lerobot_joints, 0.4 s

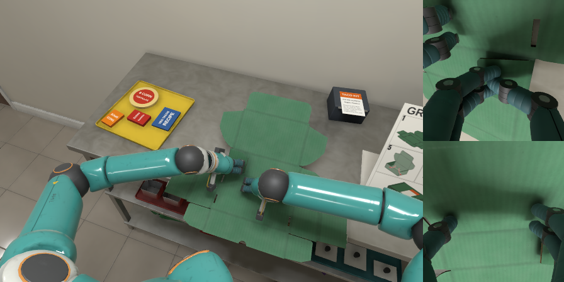R joints 88 40 -86 109 57 -73 3, 471 -37 882, 41 6 -91, -4 100 4, 90, tips 0 -54 146, 12 53 147, -12 53 147. L joints 52 46 -50 112 39 -60 -27, 525 65 901, 58 -41 -71, 25 91 -32, 0, tips 0 1 140, 12 0 144, -12 0 144. Torso joints 483. Base. Camera 45 -21 1633, 58 21 -79, 34 -94 0
{"right_j1.pos": 87.7, "right_j2.pos": 40.4, "right_j3.pos": -86.1, "right_j4.pos": 109.1, "right_j5.pos": 56.7, "right_j6.pos": -73.1, "right_j7.pos": 2.8, "right_grip.pos": 71, "right_thumb_x.pos": 0.0, "right_thumb_y.pos": -53.8, "right_thumb_z.pos": 145.9, "right_index_x.pos": 11.5, "right_index_y.pos": 53.4, "right_index_z.pos": 146.6, "right_middle_x.pos": -11.5, "right_middle_y.pos": 52.7, "right_middle_z.pos": 146.9, "left_j1.pos": 52.1, "left_j2.pos": 46.3, "left_j3.pos": -49.9, "left_j4.pos": 112.2, "left_j5.pos": 39.0, "left_j6.pos": -60.3, "left_j7.pos": -27.0, "left_grip.pos": 0, "left_thumb_x.pos": 0.0, "left_thumb_y.pos": 1.1, "left_thumb_z.pos": 139.8, "left_index_x.pos": 11.5, "left_index_y.pos": 0.3, "left_index_z.pos": 143.9, "left_middle_x.pos": -11.5, "left_middle_y.pos": 0.3, "left_middle_z.pos": 144.1, "t1.pos": 483.2, "forward.pos": 0.0, "left.pos": 0.0, "turn_left.pos": 0.0}

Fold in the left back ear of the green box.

{"right_j1.pos": 87.3, "right_j2.pos": 39.5, "right_j3.pos": -86.9, "right_j4.pos": 108.2, "right_j5.pos": 56.1, "right_j6.pos": -73.2, "right_j7.pos": 3.0, "right_grip.pos": 76, "right_thumb_x.pos": 0.0, "right_thumb_y.pos": -55.8, "right_thumb_z.pos": 144.9, "right_index_x.pos": 11.5, "right_index_y.pos": 62.8, "right_index_z.pos": 146.4, "right_middle_x.pos": -11.5, "right_middle_y.pos": 53.0, "right_middle_z.pos": 146.9, "left_j1.pos": 52.3, "left_j2.pos": 46.3, "left_j3.pos": -49.9, "left_j4.pos": 111.6, "left_j5.pos": 39.3, "left_j6.pos": -59.9, "left_j7.pos": -27.4, "left_grip.pos": 0, "left_thumb_x.pos": 0.0, "left_thumb_y.pos": 9.0, "left_thumb_z.pos": 143.0, "left_index_x.pos": 11.5, "left_index_y.pos": -5.3, "left_index_z.pos": 146.6, "left_middle_x.pos": -11.5, "left_middle_y.pos": -5.3, "left_middle_z.pos": 146.6, "t1.pos": 482.2, "forward.pos": 0.1, "left.pos": -0.1, "turn_left.pos": 0.0}
